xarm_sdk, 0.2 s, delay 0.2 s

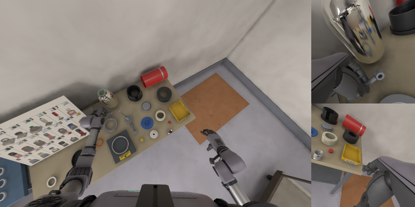R 230 -340 173, 0 0 -100, 99 15 0, 96, tips 15 -12 123, 26 105 124, 5 106 125, -16 106 122, -40 102 103. L 435 444 41, 1 -9 -100, -98 -21 1, 7, tips 15 -36 124, 21 -58 126, 5 -58 126, -12 -43 55, -28 -40 51. Base. Camera 215 1 924, 35 1 -94, 2 -100 0
right.set_servo_cartesian([230.0, -339.6, 172.6, 179.9, 0.0, 98.8])
right.set_gripper_position(850)
right.move_thumb(15.0, -12.1, 123.1)
right.move_index(25.9, 105.4, 124.4)
right.move_middle(5.0, 106.3, 125.3)
right.move_ring(-16.1, 106.2, 121.7)
right.move_little(-39.7, 102.0, 103.2)
left.set_servo_cartesian([434.5, 444.0, 40.6, 179.6, -5.0, -77.6])
left.set_gripper_position(61)
left.move_thumb(15.2, -36.0, 124.4)
left.move_index(21.4, -58.2, 125.7)
left.move_middle(5.0, -57.6, 125.6)
left.move_ring(-11.8, -42.6, 55.3)
left.move_little(-27.7, -40.0, 51.1)
base.move(0.0, 0.0, 0.0)

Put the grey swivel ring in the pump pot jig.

right.set_servo_cartesian([229.9, -339.6, 172.6, 179.9, 0.0, 98.8])
left.set_servo_cartesian([434.3, 444.0, 31.5, 179.8, -4.5, -77.6])
left.set_gripper_position(0)
left.move_thumb(16.1, -48.5, 120.0)
left.move_index(20.5, -51.0, 123.3)
left.move_middle(5.0, -51.8, 122.5)
left.move_ring(-11.6, -42.6, 55.2)
left.move_little(-27.3, -39.3, 51.8)
